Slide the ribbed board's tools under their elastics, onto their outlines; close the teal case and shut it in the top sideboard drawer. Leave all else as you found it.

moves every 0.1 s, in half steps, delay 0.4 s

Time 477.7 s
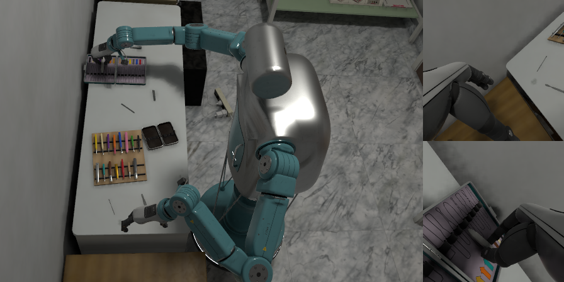C554 R428848585499596529400500495001t515535624i516558625m506544572e524797583 L492815388500600500600500509096t515512623i521394624m504394625e569798350

R500498494
R499500490
R502502485
R502500479
R501500480
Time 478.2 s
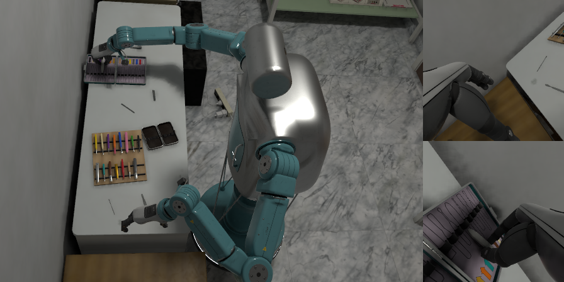C554 R428848584498596529400500494001t515535624i516558625m506544572e525797583 L492815388500600500600500509096t515512623i521394624m504394625e569798350

R501500483
R501500489
hold
hold
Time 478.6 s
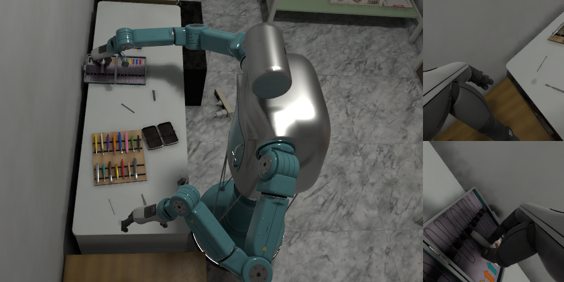C554 R429848581498596529400500493001t515535624i516558625m506544572e525798583 L492815388500600500600500509096t515512623i521394624m504394625e569798350

hold
Rt500501500i500499500
Rt501500500i500499500
Rt500499500i500501500
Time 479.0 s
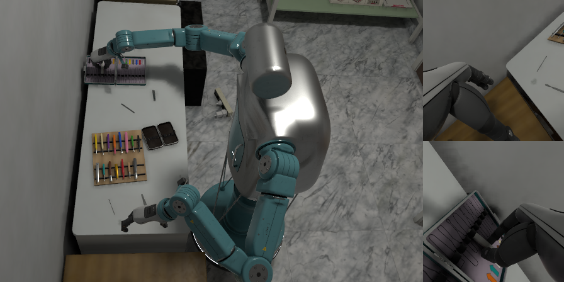C554 R429848579498596529400500493002t515535624i516558625m506544572e524798582 L492815388500600500600500509096t515512623i521394624m504394625e569798350

Rt500498500i500502500
Rt500497500i500503500
Rt500497500i500503500
Ri499503500m500500501
Rm500500502
hold
Ri500501500
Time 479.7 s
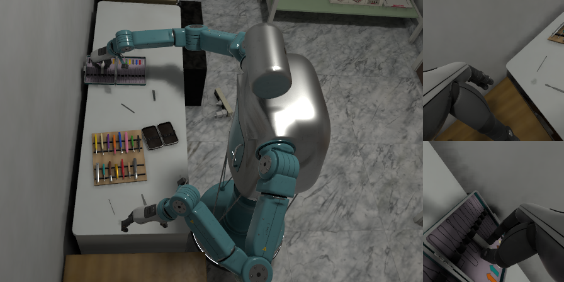C554 R429848579498596529400500493004t515533624i516560625m506544572e524798582 L492815388500600500600500509096t515512623i521394624m504394625e569798350

Rm500500501
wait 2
R502468493
R508438482
R518444454497498500500e502482514
R529470425496498498500
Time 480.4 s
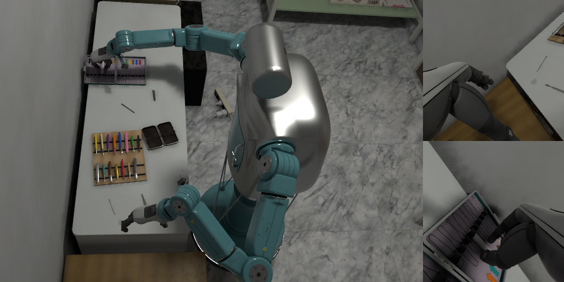C554 R429848579498596529400500493008t515531624i515563625m506544574e524798582 L492815388500600500600500509096t515512623i521394624m504394625e569798350

R535488408493498498500
R538496400493496498500
R540500398493496498500
R540500398492498497500
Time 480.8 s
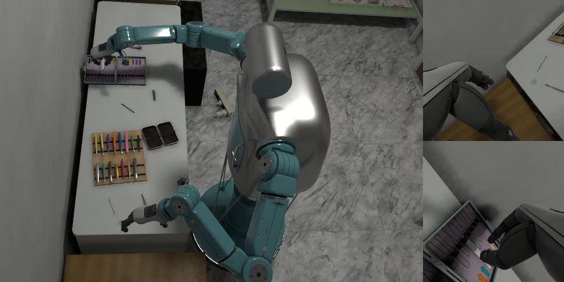C554 R430840576498596529400500493008t515531624i515563625m506544574e525796585 L492815388500600500600500509096t515512623i521394624m504394625e569798350

R540500398492498497500
R538498400492496500500
R538498400492496500500e486516470
R540500398493498498500
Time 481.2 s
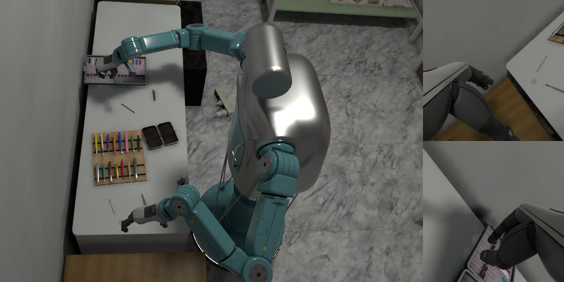C554 R439837553498597524400500490008t515531624i515563625m506544574e525799583 L492815388500600500600500509096t515512623i521394624m504394625e569798350

R540500398493498498500
R540500398493496498500
R540498398493496498500
R538498400493496498500
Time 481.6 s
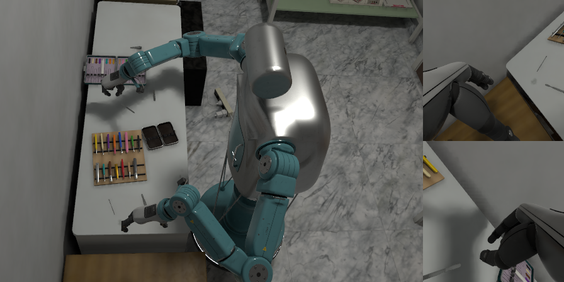C554 R448837531498598518401500488008t515531624i515563625m506544574e523803577 L492815388500600500600500509096t515512623i521394624m504394625e569798350

R538500400492496500500
R538500400492498500500e486512437
R540500398493498498500
R540498398493496498500
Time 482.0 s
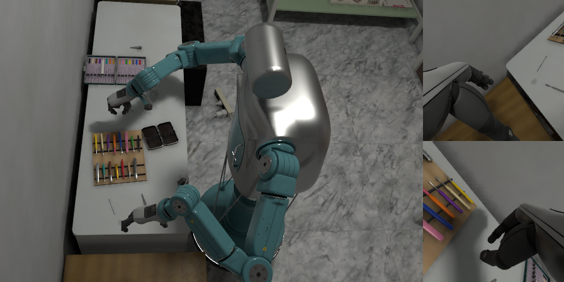C554 R457837509499599513401500486008t515531624i515563625m506544574e520808566 L492815388500600500600500509096t515512623i521394624m504394625e569798350

R540500398493496498500
R537498401492498500500
R534498415492498500500
R527500435e498500453
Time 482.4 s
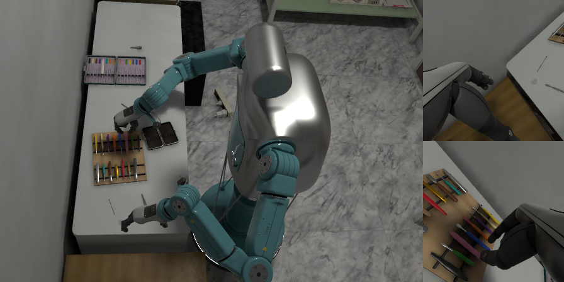C554 R466837487499600507401500484008t515531624i515563625m506544574e517811552 L492815388500600500600500509096t515512623i521394624m504394625e569797350

R513500464497498500500
R503500489
hold
R500500500
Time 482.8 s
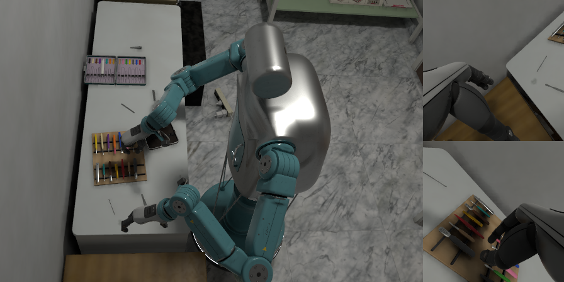C554 R474836466500600501402500482008t515531624i515563625m506544574e517814536 L492815387500600500600500509096t515512623i521394624m504394625e569797350

R500502500
R503518494
R506534492
R506536492
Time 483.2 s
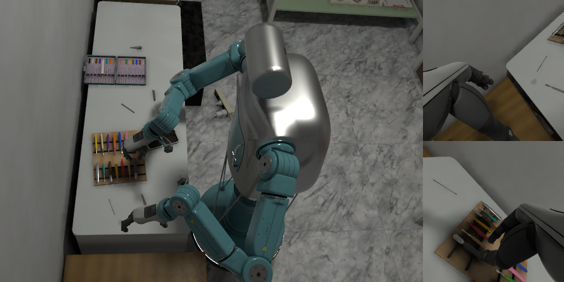C554 R476836461500600500402500481008t515531624i515563625m506544574e516813533 L492815388500600500600500509096t515512623i521394624m504394625e569798350

R505530493500498500500
R504524496
R504518499
R507510502
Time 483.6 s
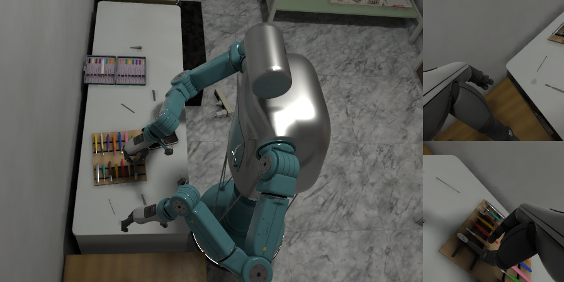C554 R476840460500600500402500481008t515531624i515563625m506544574e517815533 L492815388500600500600500509096t515512623i521394624m504394625e569798350

R510504502
R510500502
R507500502
R499502499
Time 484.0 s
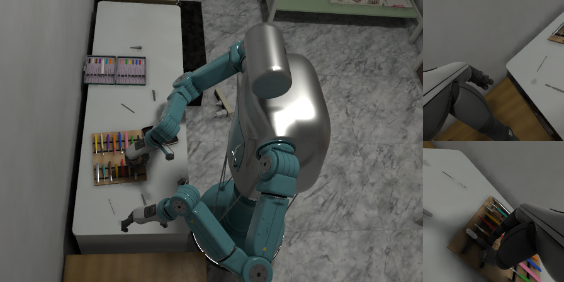C554 R477846459500600500402500480008t515531624i515563625m506544574e519817533 L492815388500600500600500509096t515512623i521394624m504394625e569798350

R493504498
R493506498
R494508500
R497506500
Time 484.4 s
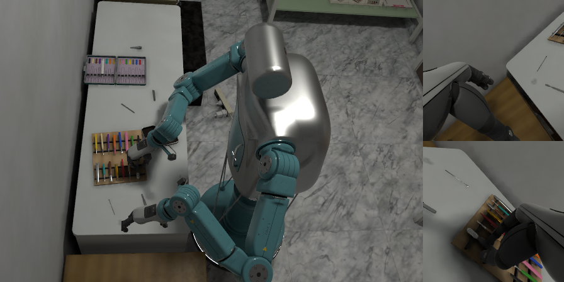C554 R479846459500600500402500481008t515531624i515563625m506544574e520818533 L492815388500600500600500509096t515512623i521394624m504394625e569798350

R500504500
hold
R500500500
hold
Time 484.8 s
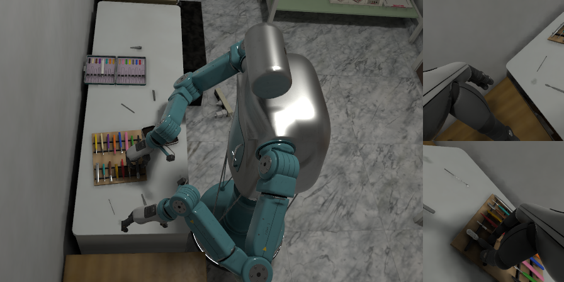C554 R478847459500600500402500481008t515531624i515563625m506544574e520818533 L492815388500600500600500509096t515512623i521394624m504394625e569798350

hold
Rt500505500i500495500
hold
Rt500505500i500495500
Rt500505500i501495500
Rt500501499i500498499
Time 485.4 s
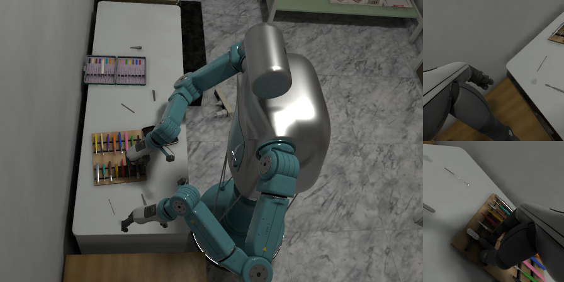C554 R478848459500600500402500481008t515531624i515563625m506544574e520818533 L492815388500600500600500509096t515512623i521394624m504394625e569798350

Rt500501499i500498499m500500499
Rm500500498
hold
Rm500500498
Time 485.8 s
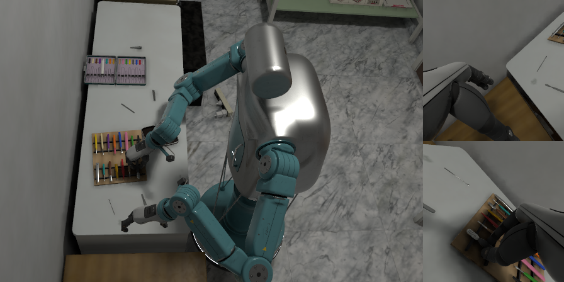C554 R478848459500600500402500481001t515535625i516558626m506544574e520818533 L492815388500600500600500509096t515512623i521394624m504394625e569798350

hold
hold
R498476504
R498456513
R495460539503502500500
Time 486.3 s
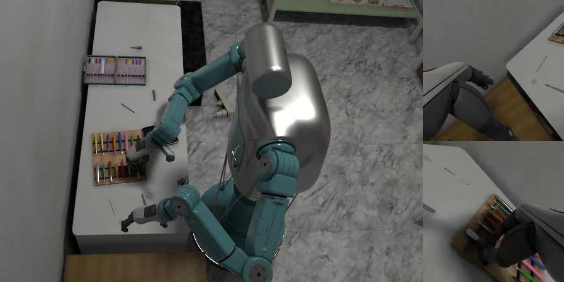C554 R478848459500600500402500481002t515534624i516558625m506544572e520818533 L492815388500600500600500509096t515512623i521394624m504394625e569798350

R493478566506502500500e492490551
R489490586506502500500e498492569
R487496599506504500500e506494581
R487500604507504499500
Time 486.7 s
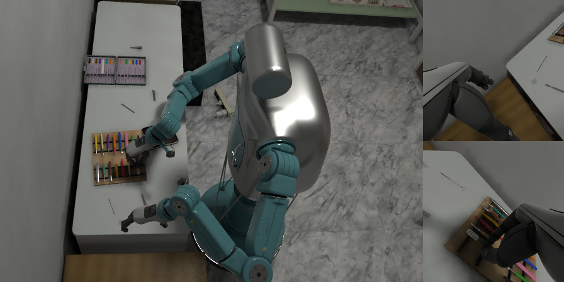C554 R478842461500600500402500481002t515534624i516558625m506544572e519816534 L492815388500600500600500509096t515512623i521394624m504394625e569798350

R485500606508502500500
R487502604508502500500
R487500604507504499500
R487500604506504500500
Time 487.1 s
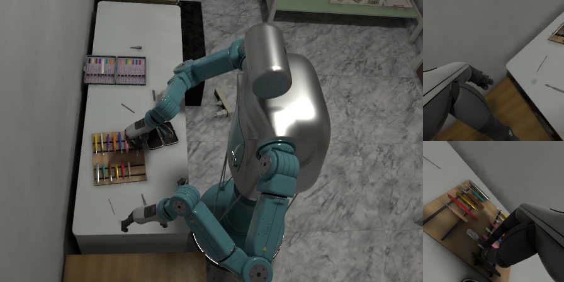C554 R475840481499600504401500483002t515534624i516558625m506544572e519815548 L492815388500600500600500509096t515512623i521394624m504394625e569797350

R487500604507502502500e530472581
R487500604508502500500e532466576
R484500604508504500500e535466571
R487500604508504500500
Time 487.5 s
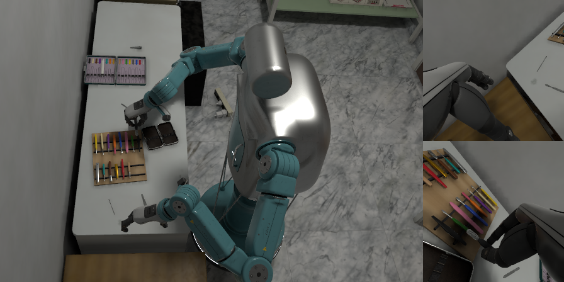C554 R472840504499600510401501485002t515534624i516558625m506544572e523813566 L492815388500600500600500509096t515512623i521394624m504394625e569798350

R487502604508504500500
R487500604506502500500
R487500604506502500500
R487500604507504502500
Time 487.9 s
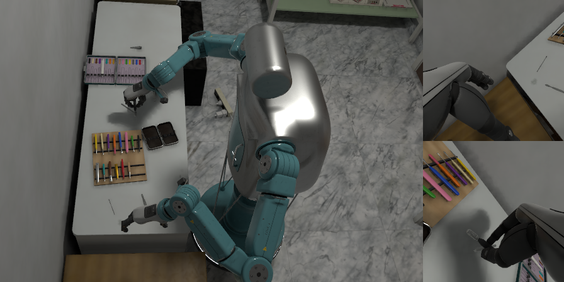C554 R469840527498599515401500487002t515534624i516558625m506544572e531806582 L492815388500600500600500509096t515512623i521394624m504394625e569797350

R487500604507504502500
R487500604507502502500
R487500604507502502500
R486500603508504500500
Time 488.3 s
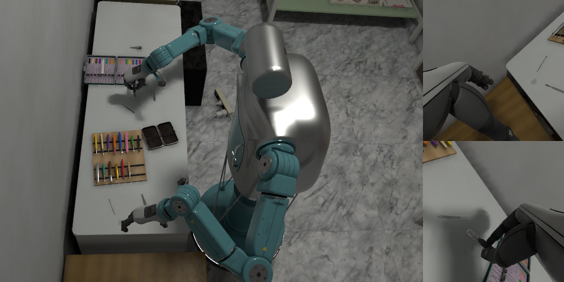C554 R465840549498598520401501489002t515534624i516558625m506544572e540798595 L492815388500600500600500509096t515512623i521394624m504394625e569798350

R486500597
R491506576506502500500t501502500
R495514551
R496528522
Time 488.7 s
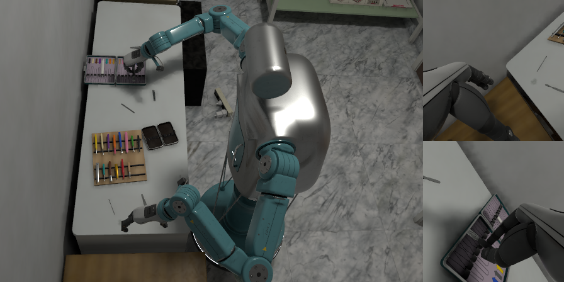C554 R462840572498597525400500491002t515534624i516558625m506544572e547789603 L492815388500600500600500509096t515512623i521394624m504394625e569798350

R499536501501500501500
R502532493
R502522496
R499512499
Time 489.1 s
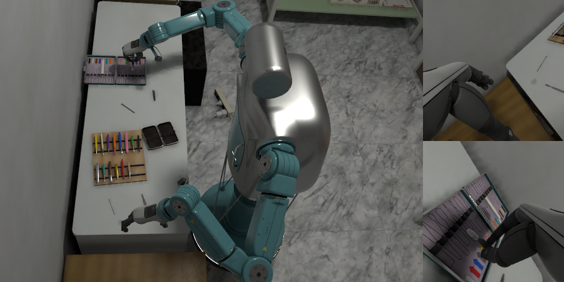C554 R460842587498596528400500493002t515534624i516558625m506544572e551785605 L492815388500600500600500509096t515512623i521394624m504394625e569798350

R500506500
hold
hold
R501498499500496500500
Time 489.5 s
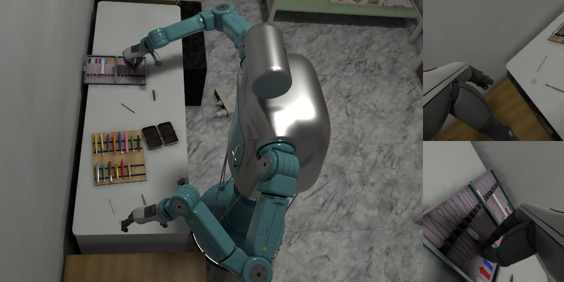C554 R460848586498596529400500492002t515534624i516558625m506544572e551788605 L492815388500600500600500509096t515512623i521394624m504394625e569798350

R500498497500494500500
R502500496
R502500493500498500500e499494501
R502500487
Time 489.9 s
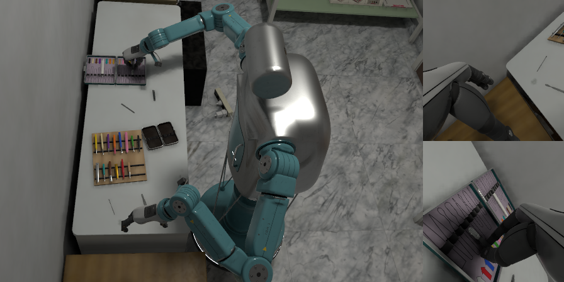C554 R460848586498596529400500492002t515534624i516558625m506544572e551788604 L492815388500600500600500509096t515512623i521394624m504394625e569798350

R499500482
R501500480
R502500482
R501500489
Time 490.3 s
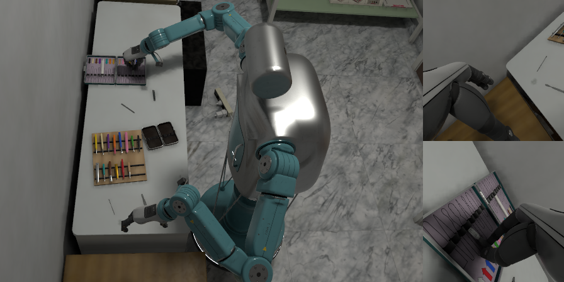C554 R461848585497596529401500489002t515534624i516558625m506544572e551787605 L492815388500600500600500509096t515512623i521394624m504394625e569798350

hold
hold
hold
Rt500501500i500499500
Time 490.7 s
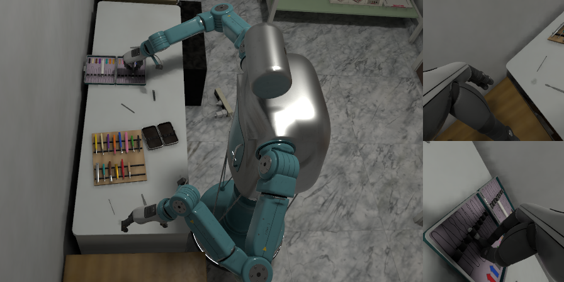C554 R461848581497596529401500489002t515534624i516558625m506544572e550788604 L492815388500600500600500509096t515512623i521394624m504394625e569798350

Rt499500500i500499500
Rt500499500i500501500
Rt500498500i500502500
Rt501497500i500503500
Rt500497500i499504500
Rm500500501
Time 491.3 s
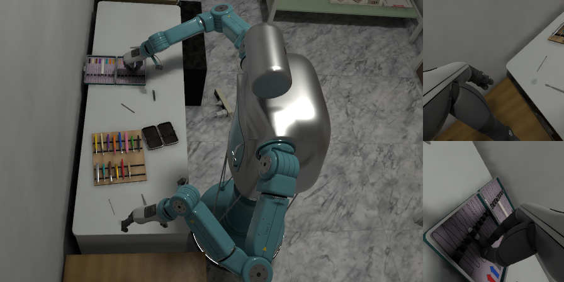C554 R461848581497596529401500489002t515534625i516558626m506544572e550788604 L492815388500600500600500509096t515512623i521394624m504394625e569798350

Rm500500502
hold
Ri500501500
hold
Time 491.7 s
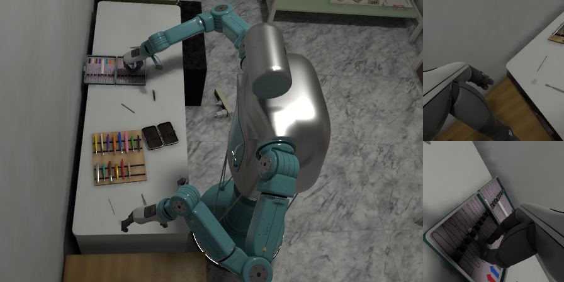C554 R461848581497596529401500489006t515531625i516561626m506544572e550788604 L492815388500600500600500509096t515512623i521394624m504394625e569798350

Rm500500501
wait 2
R500468494t500503499i500497499m500500499
R501440483m500500498
R503444456497498500500i500498500m500500499
R506468427493498498500
R504484407493498498500m500500499
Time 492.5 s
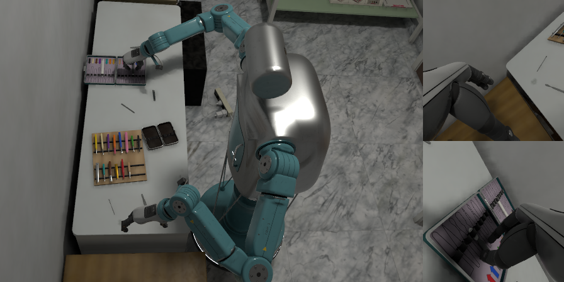C554 R461848581497596529401500489008t515530625i515563626m507544574e550788604 L492815388500600500600500509096t515512623i521394624m504394625e569798350

R505494398493498498500
R506498397493496498500m500500498
R506500397493496498500t500500501m500500502e458536460
R506500397493498498500m500500502
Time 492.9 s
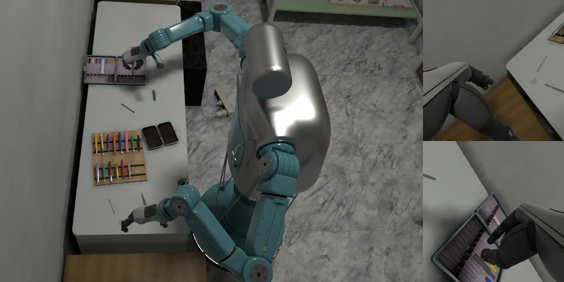C554 R462838569497597526401500488004t515533624i515561625m507544573e548788603 L492815388500600500600500509096t515512623i521394624m504394625e569797350

R507498396493498498500
R507498396492496500500
R506500397492496500500
R506500397493496498500
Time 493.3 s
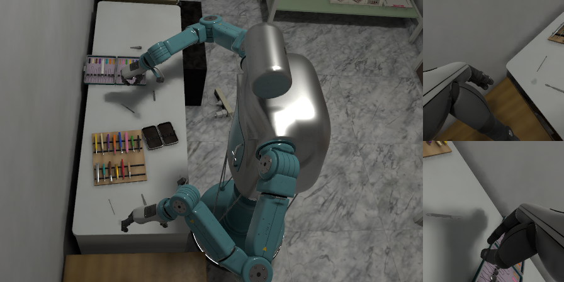C554 R463837547497598521401500486004t515533624i515561625m507544573e539796595 L492815388500600500600500509096t515512623i521394624m504394625e569797350

R506500397493496498500
R506498397493498498500e461520430
R506498397492498500500e464516428
R506500397492496500500e469514425
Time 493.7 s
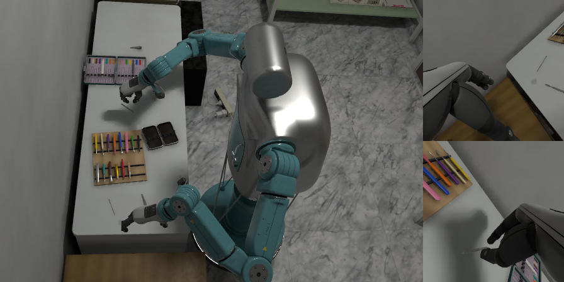C554 R465837524498599515401500484004t515533625i515561625m507544574e530804583 L492815388500600500600500509096t515512623i521394624m504394625e569797350

R507500396493496498500e472512422
R507498396493496498500
R506498397492498500500
R506498397492498500500
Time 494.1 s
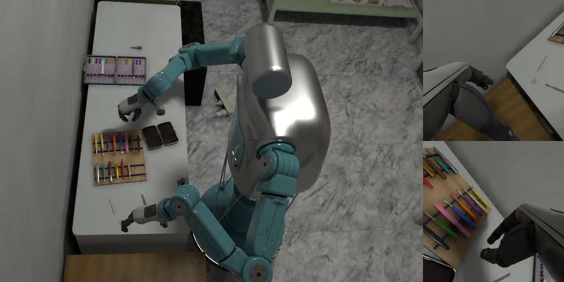C554 R467837501499599510402501481004t515533625i515561625m507544574e521809567 L492815388500600500600500509096t515512623i521394624m504394625e569797350

R507500401492496500500
R507500415
R504498434494498500500
R503498462
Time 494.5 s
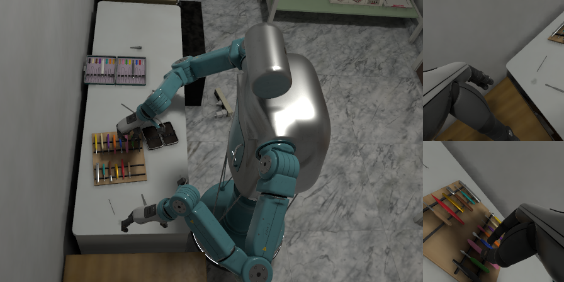C554 R468836478500600505402501479004t515533625i515561625m507544574e516812549 L492815388500600500600500509096t515512623i521394624m504394625e569797350

R501500489
hold
hold
R503520492
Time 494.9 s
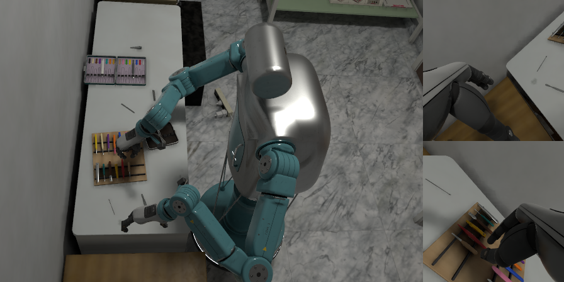C554 R470836461501600500403501477004t515533625i515561625m507544574e515811534 L492815388500600500600500509096t515512623i521394624m504394625e569797350

R506536486e507510496
R508536485e507510496
R505530490e507508496
R505524493
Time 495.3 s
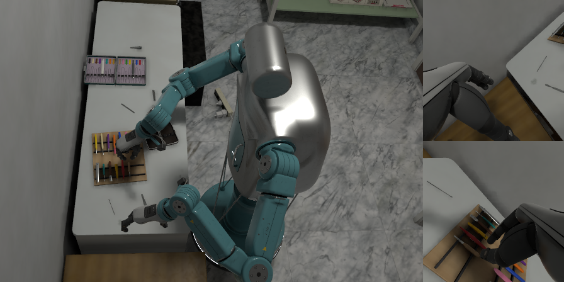C554 R470836461500600500403500477004t515533625i515561625m507544574e515811533 L492815388500600500600500509096t515512623i521394624m504394625e569797350

R506518497
R508510500
R508504503
R508500503
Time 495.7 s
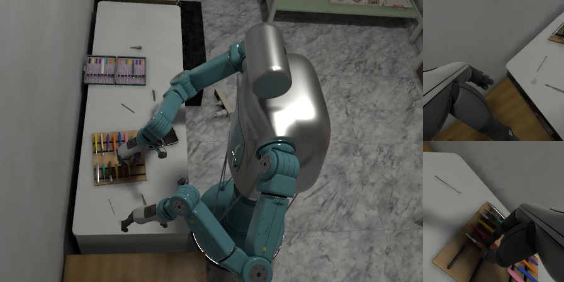C554 R471843458500600500403500477004t515533625i515561625m507544574e516813532 L492815388500600500600500509096t515512623i521394624m504394625e569797350

R506500500
R499502499
R493504498
R493506498
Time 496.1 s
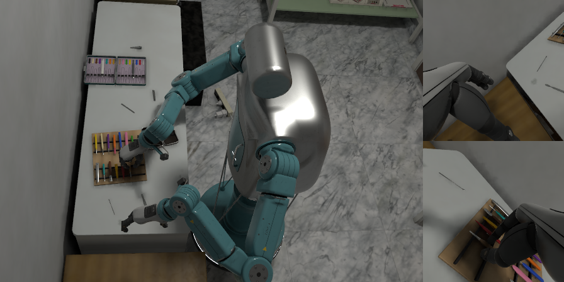C554 R473846458500600500403500477004t515533625i515561625m507544574e518815532 L492815388500600500600500509096t515512623i521394624m504394625e569797350

R496508498
hold
R500504500
hold
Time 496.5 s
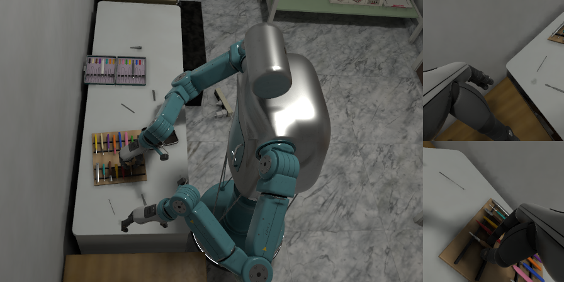C554 R472847458500600500403500477004t515533625i515561625m507544574e518815532 L492815388500600500600500509096t515512623i521394624m504394625e569797350

hold
hold
Rt500506500i501495500
hold
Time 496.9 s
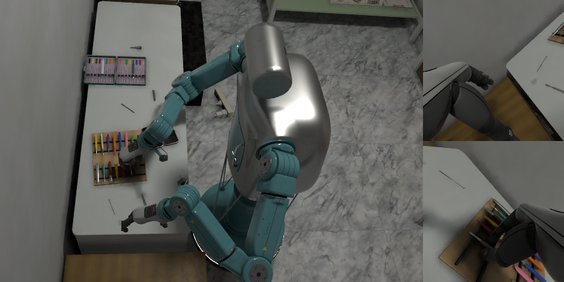C554 R472848458500600500403500477004t515533625i515561625m507544574e518815532 L492815388500600500600500509096t515512623i521394624m504394625e569797350

Rt500506500i501495500
Rt500502500
Rt500502499i500498499m500500499
hold
Rm500500498
hold
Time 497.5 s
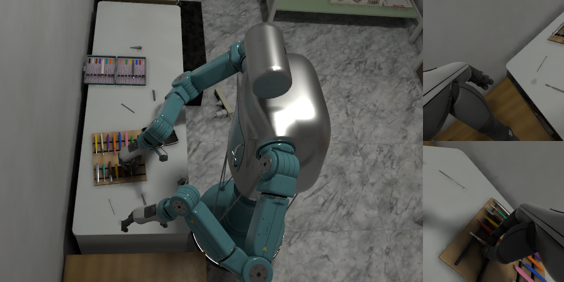C554 R472848458500600500403500477000t515537625i516557626m507544574e518815532 L492815388500600500600500509096t515512623i521394624m504394625e569797350

hold
R498474504
R498450513
R493456539506502503500
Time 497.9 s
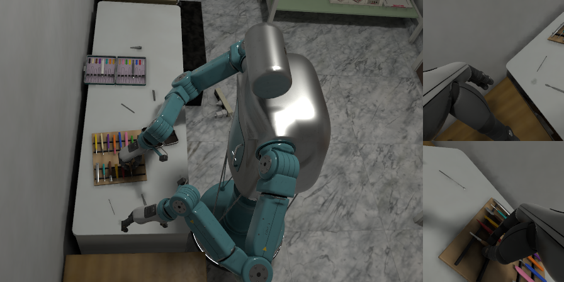C554 R472848458500600500403500477000t515537625i516557625m507544573e518815532 L492815388500600500600500509096t515512623i521394624m504394625e569797350

R487476569510504505500
R483490591511504506500e496492569
R481498601513502505500
R480500608514502506500
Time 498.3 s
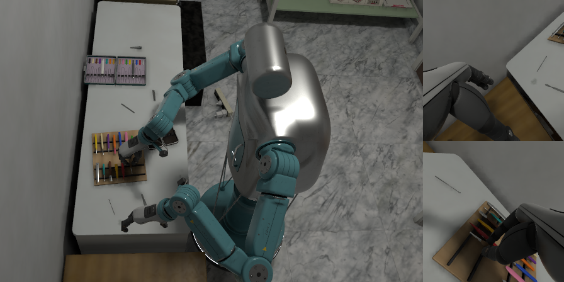C554 R472841460500600500403500477000t515537625i516557625m507544572e517814533 L492815388500600500600500509096t515512623i521394624m504394625e569797350

R480502608514504506500
R480502608514504506500
R480500608514504506500e519480580
R480500608513504505500
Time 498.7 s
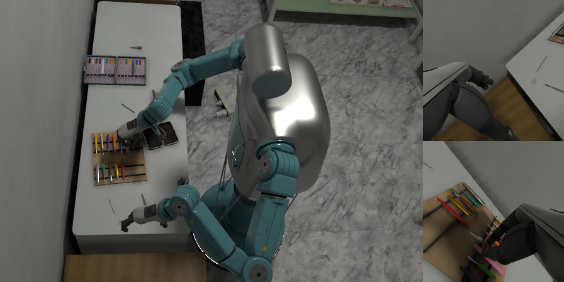C554 R467839480495599509402497480000t515537625i516557625m507544572e516812546 L492815388500600500600500509096t515512623i521394624m504394625e569798350

R480500608513504505500
R481502607514504506500
R480500608514504506500
R480500608514502506500
